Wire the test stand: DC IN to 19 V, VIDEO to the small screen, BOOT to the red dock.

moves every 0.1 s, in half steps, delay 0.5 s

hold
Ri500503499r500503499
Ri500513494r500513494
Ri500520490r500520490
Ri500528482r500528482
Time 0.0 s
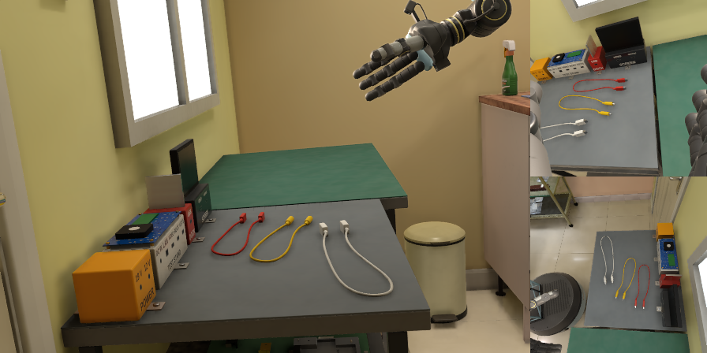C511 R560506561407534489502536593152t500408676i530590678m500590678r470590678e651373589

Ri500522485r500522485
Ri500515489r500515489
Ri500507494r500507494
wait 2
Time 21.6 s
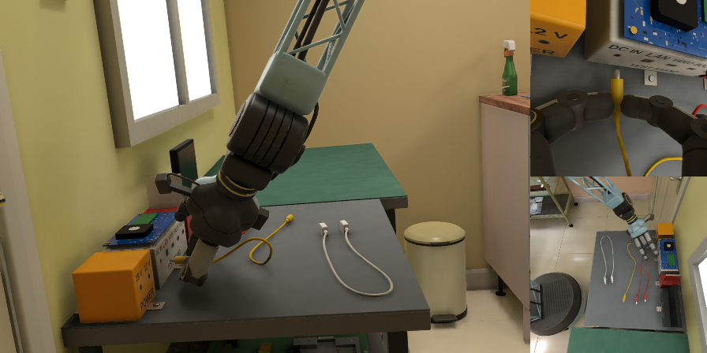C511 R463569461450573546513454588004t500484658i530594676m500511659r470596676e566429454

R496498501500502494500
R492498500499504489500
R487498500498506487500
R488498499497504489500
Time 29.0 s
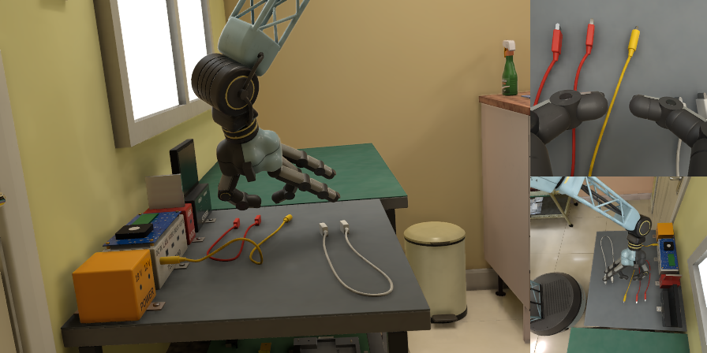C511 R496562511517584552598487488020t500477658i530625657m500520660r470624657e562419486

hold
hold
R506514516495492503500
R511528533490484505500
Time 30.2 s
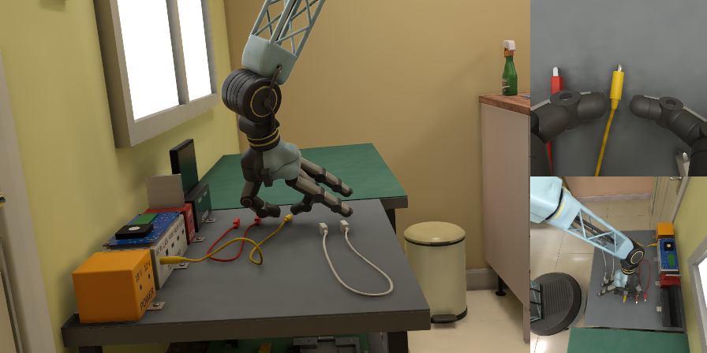C511 R505572529516590540597493477020t500477658i530625657m500520660r470624657e562418504

hold
Rt500504500m500497500
Rt500506500m500495500
Rm500495500
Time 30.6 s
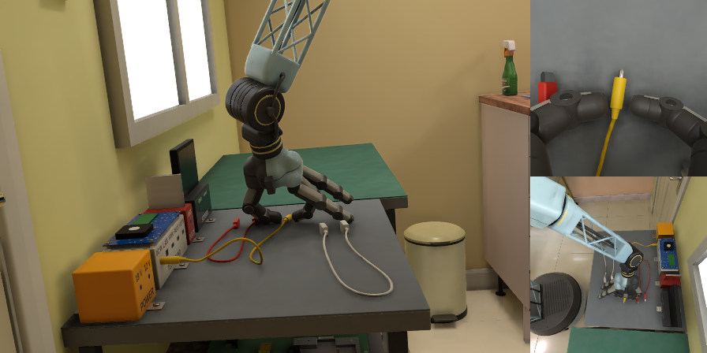C511 R505577530515590540597493479019t500478658i530625657m500520660r470624657e561421506

Rt500504500m500495500
Rt500503500m500495500
Rt500503500m500495500
Rt500499500m500499500
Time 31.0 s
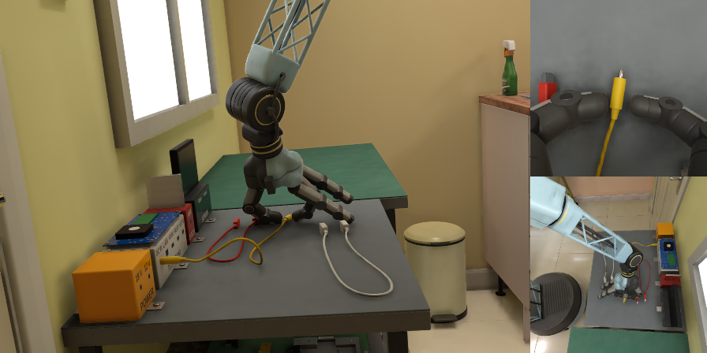C511 R505577530515590540597493479017t500479658i530625657m500519660r470624657e561420506

Rt500503497i500497503m500493495r500497502
Rt500508494i500493506m500485490r500493506
Rt500513492i500493506m500479486r500493506
Ri500492506r500492506
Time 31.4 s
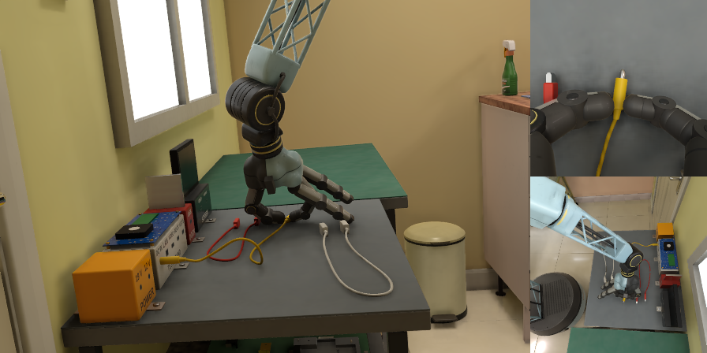C511 R505577530515590540597493479008t500483658i530625657m500514660r470624657e561420506

Ri500492506m500481489r500492506
Rt500510494i500492506m500484491r500492506
Rt500511493i500492505m500482489r500492506
Rt500513492i500492505m500480487
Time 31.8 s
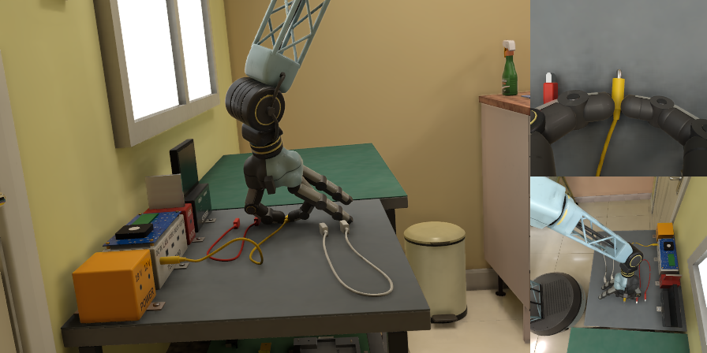C511 R505577530515590540597493479005t500484657i530621660m500512659r470621660e561420506

R498496499i500492505m500479487r500492506
R498484499t500514492i500492505
R497472497i500492505m500478486r500492505
R496462493t500513492i500494503m500480487r500492505
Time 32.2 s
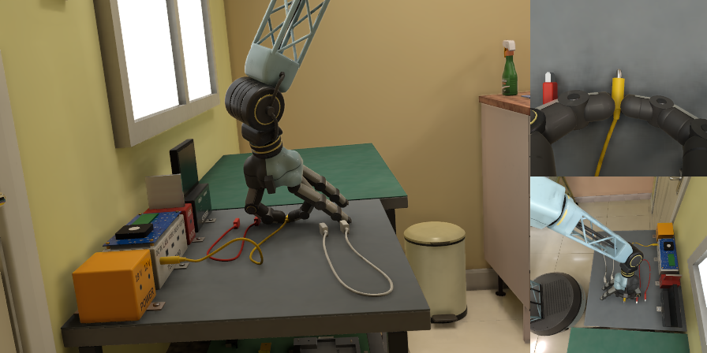C511 R505576530516590540597493479004t500484658i530612667m500512660r470617663e561420506

R495458490t500510494i500495502m500485491r500492505
R495462490t500506496m500490494r500492505
R498474493i500497501r500492504
R499486498i500497501r500495502
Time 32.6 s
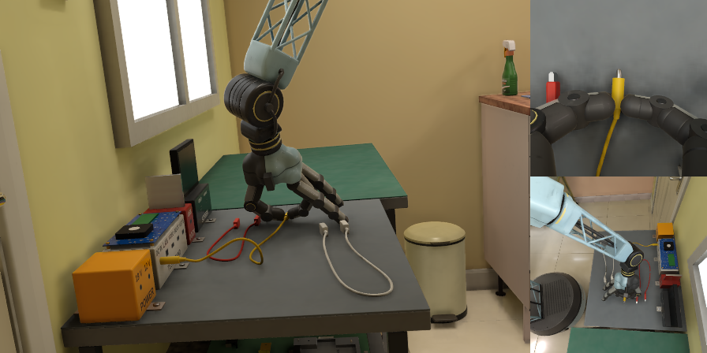C511 R505575530516590540597493479004t500484658i530604672m500512660r470613667e562419506

Ri500498501r500497501
Ri500499500r500496501
hold
R498498493500498500500
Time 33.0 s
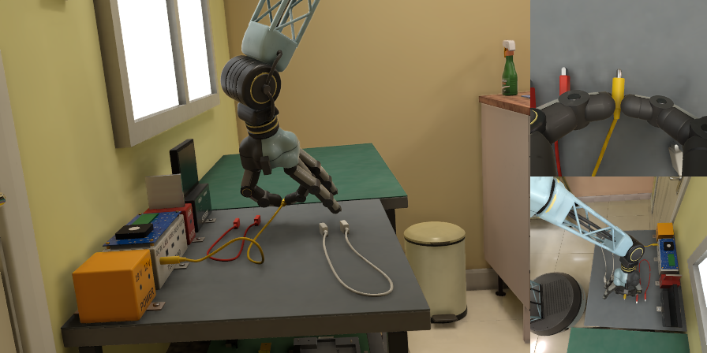C511 R504566528515590540598493479004t500485658i530596676m500512660r470602673e563413505

R495492482502490499500
R491488468504480495500e500494465
R485490452506470493500
R482494442506464493500t500507496i500501500m500488494
R481496436507464492500t500509495m500486492
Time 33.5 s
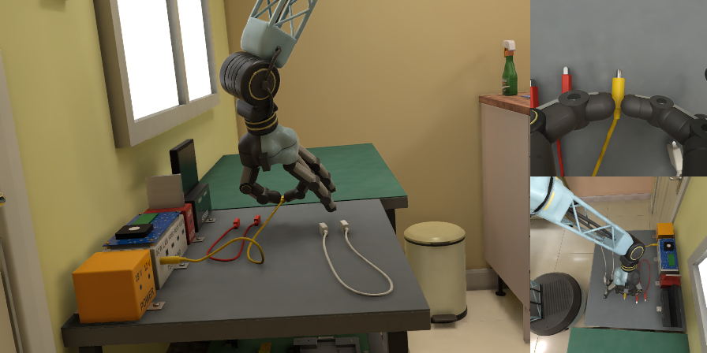C511 R504565528515590540597493479004t500484658i530594676m500512660r470594676e564412506

R481496436509464492500t500510494m500484490
R480498436508464494500t500511493m500482489
R480498434508462494500t500513492m500480487
R480498436507462492500t500514491m500478485
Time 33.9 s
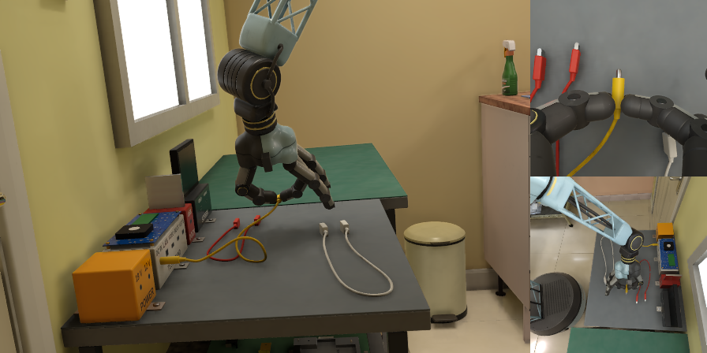C511 R501563520511589545599490495004t500484658i530594676m500512660r470594676e563411499

R478500433507464492500
R476500432508464494500
R476500432508464494500e505510447
R478500433506464493500e507508450
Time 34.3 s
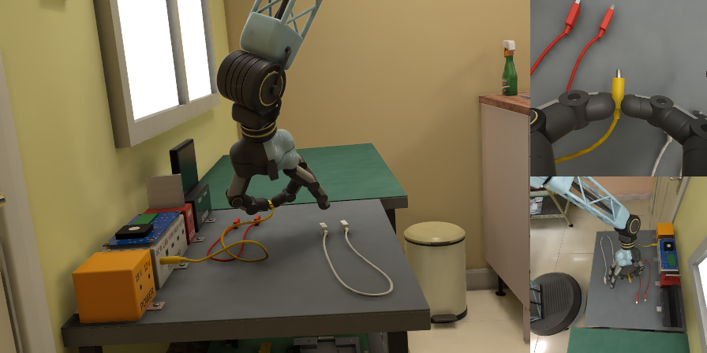C511 R497563507503586552596484521004t500485658i530595676m500512660r470594676e563412488

R478502433506462493500
R477502431506462493500
R475502430507464492500
R475502430509464492500
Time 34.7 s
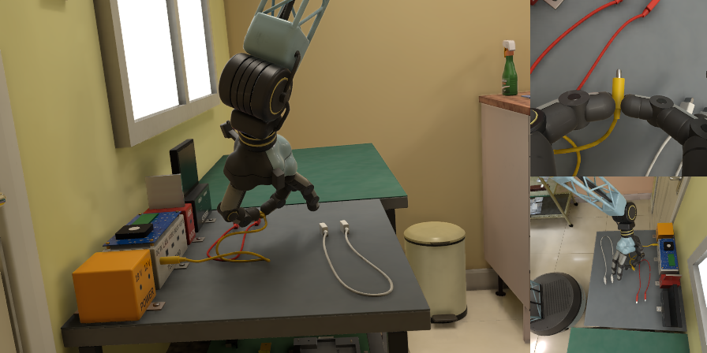C511 R492563493493583556586477546004t500485658i530595676m500512660r470594676e564415478

R475502430508462494500
R474502427506462493500
R472504427506464493500
R470506426506464493500
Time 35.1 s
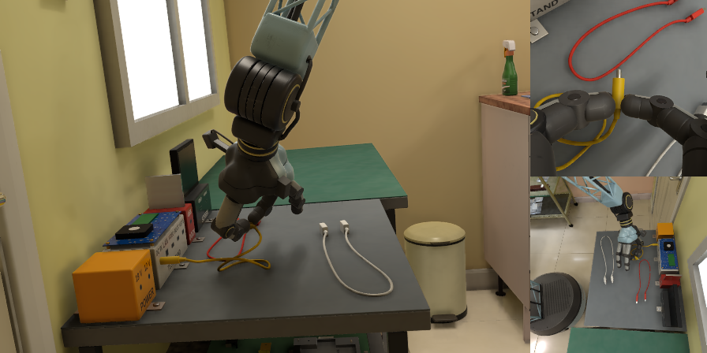C511 R486563478482581556569469566004t500485658i530595676m500512660r470594676e565417469

R468506426506464493500
R466506423506462493500
R462508424506464493500e505532468
R458508425506468495500e505538470
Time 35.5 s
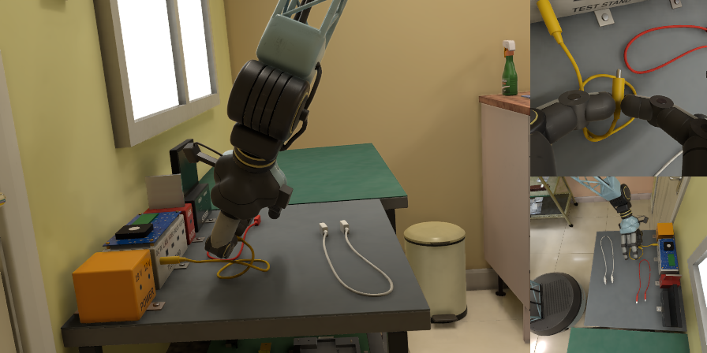C511 R480563463472579554547462580004t500485658i530595676m500512660r470594676e566421461

R457510433503476497500e502544478
R459510455
R469508478
R485504494t500513492i500499500m500479487
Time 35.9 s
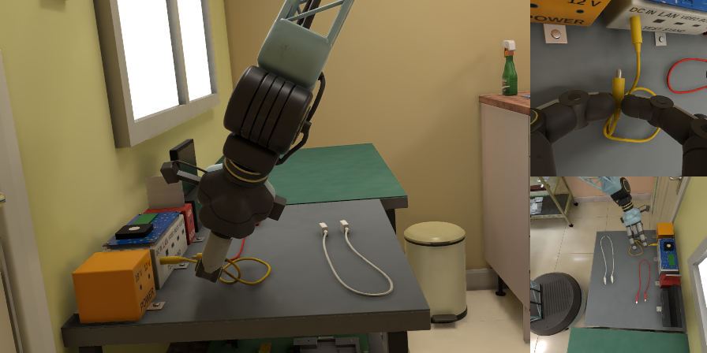C511 R473565446462578550521455587004t500485658i530595676m500512660r470594676e566427455

R497500497499498502500t500512493m500481488r500499501
Rt500508495i500497501m500487492r500498501
R500500500t500506496i500499501m500489494
Rr500499500
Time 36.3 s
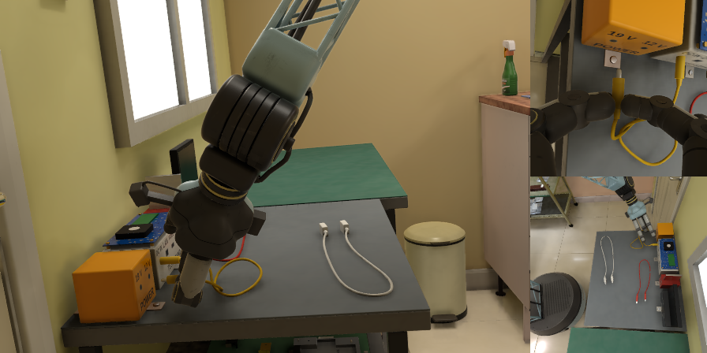C511 R464567434458578546508453588004t500485658i530595676m500512660r470594676e566437450

Ri500501500r500501500
hold
R493502502498500499500
R485504502
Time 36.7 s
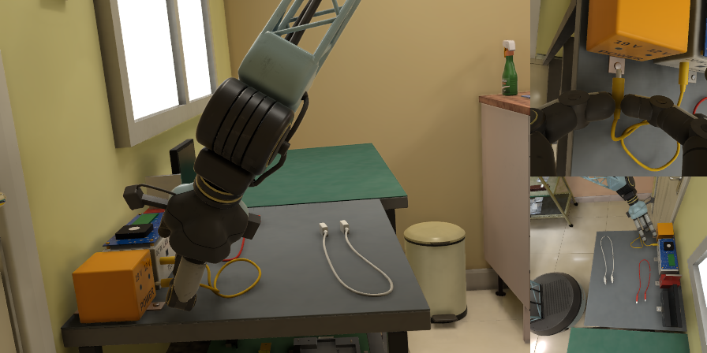C511 R463567434457578546508453588004t500485658i530593677m500512660r470593677e566439450

R480506503498502499500
R481506501
R485502502
R489500503
R491498502
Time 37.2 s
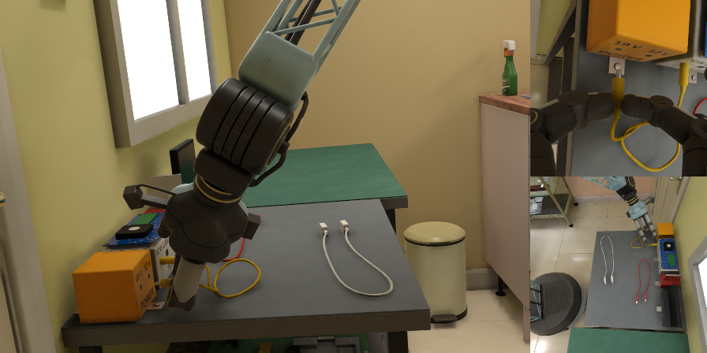C511 R462567434457578545508453588004t500484658i530593677m500512660r470594677e566439450

R491498502
R491500502
R491500502t500507496i500501499m500488493r500501500
R491500502t500509496m500486492
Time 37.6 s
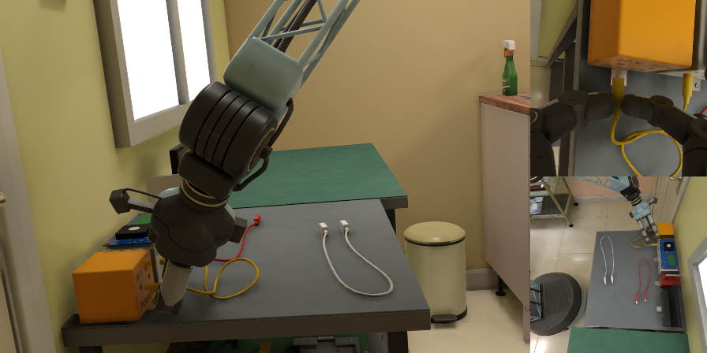C511 R459568434458579545509454588004t500484658i530593677m500512660r470594677e565444451

R491500502t500510494m500484490
Rt500511493m500482489
Rt500513492m500480487
Rt500514491m500478486
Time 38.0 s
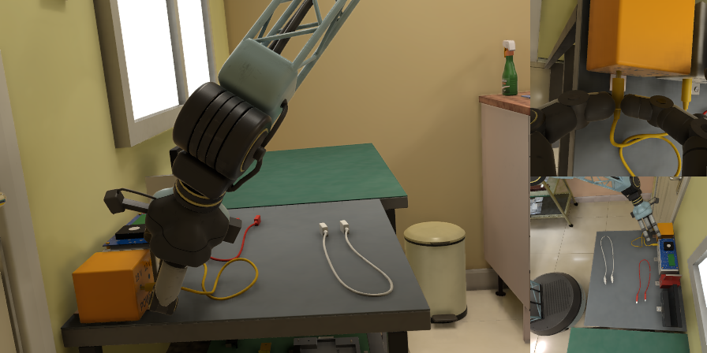C511 R457568434458579545509454588004t500484658i530593677m500512660r470594677e565446452

hold
hold
hold
hold
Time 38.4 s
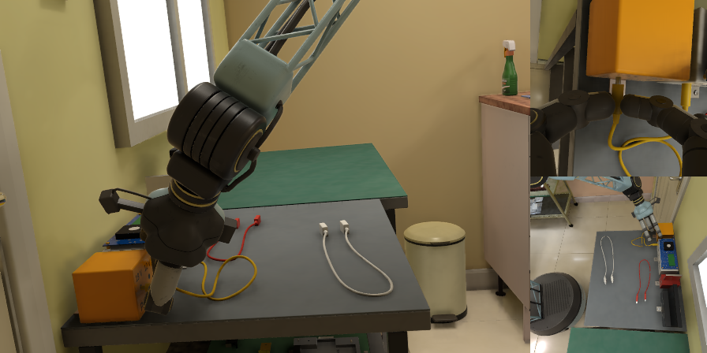C511 R456568434458579545509454588004t500484658i530594676m500512660r470595677e565447452

hold
R504500501t500513492m500481488
R506500500t500510494m500485491r500499500
R506500500t500507495i500498501m500490494r500498500
Rt500503498i500496502m500495498r500497501
Ri500501500m500496498r500502499
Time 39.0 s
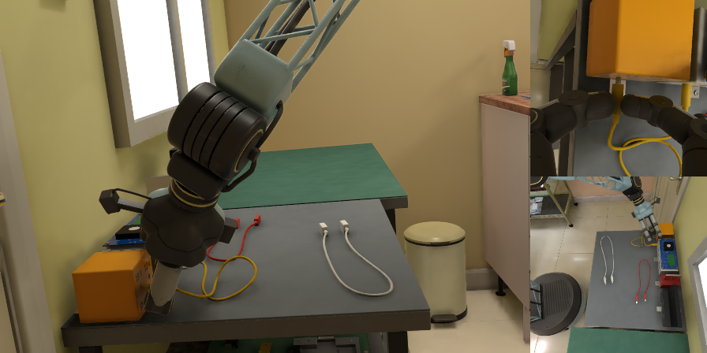C511 R456568434458579545509454588004t500484658i530594676m500512660r470595677e565447452

Ri500507497m500497498r500507497
R502498501t500502498i500511495r500510495
R507482498i500512494r500511494
R511462497i500510495m500497499r500509495
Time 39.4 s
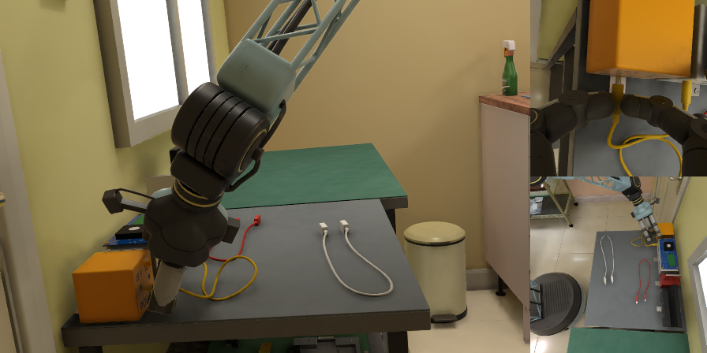C511 R457568434458579545509454588004t500484658i530594677m500512660r470593677e565446452

R508448494i500507496r500507496
R501448490500500500500
R484456485
R470464481499498502500i500502499m500497498r500502499
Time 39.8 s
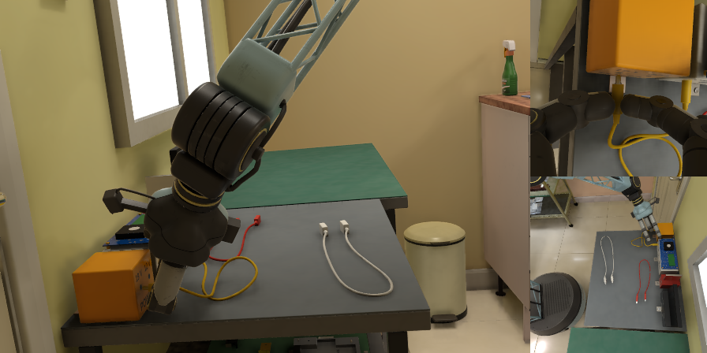C511 R457568434458579545509454588004t500484658i530600674m500512660r470600674e565446452

R460480482
R455494484501500504500
R461512492t500502499i500501499
R471518498501498502500
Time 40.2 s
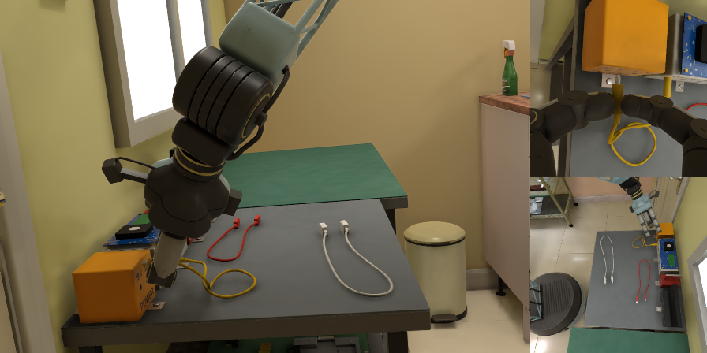C511 R458557433457579545509454588004t500484658i530609669m500512661r470608669e566437452

R484516504
R494512505i500499500
R501510504
R501508504499500502500
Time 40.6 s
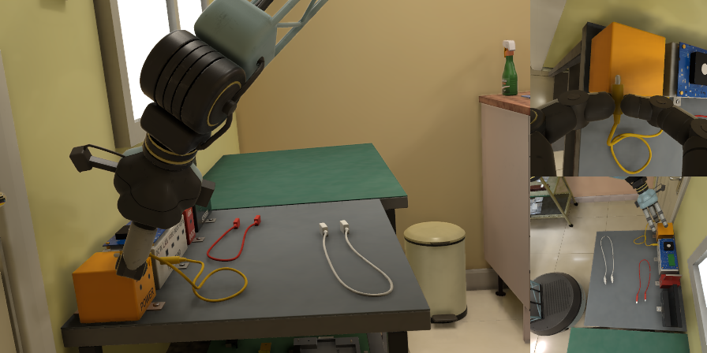C511 R449554429456578545509454588004t500484658i530611668m500512660r470610668e566443451

R501508504
R501510504
hold
hold
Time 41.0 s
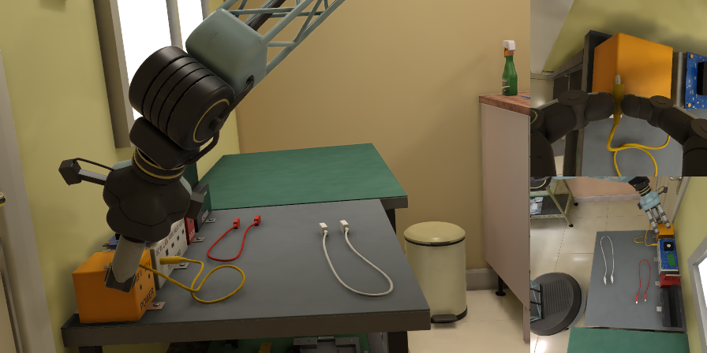C511 R446557429455577545509454588004t500484658i530611668m500512660r470610668e566451450

Ri500499501m500495498r500499500
Ri500498502r500497501
R501508502m500496499r500498501
Rt500501500i500499500m500499500r500501500
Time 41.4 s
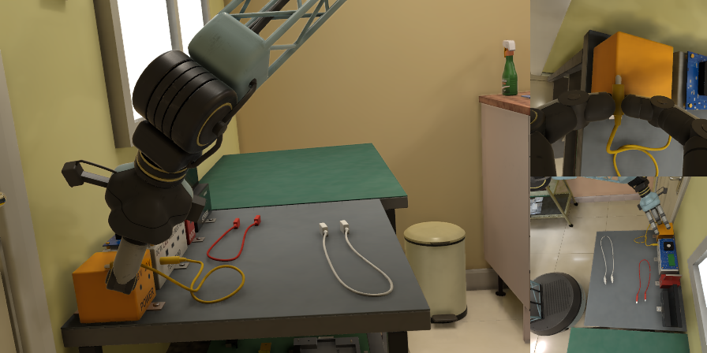C511 R446558430455577545509454588005t500485657i530609668m500513660r470610668e566451450

Rt500499500i500501499m500501500
Rr500502499
Rt500498500m500501500
Rt500498500m500501500
hold
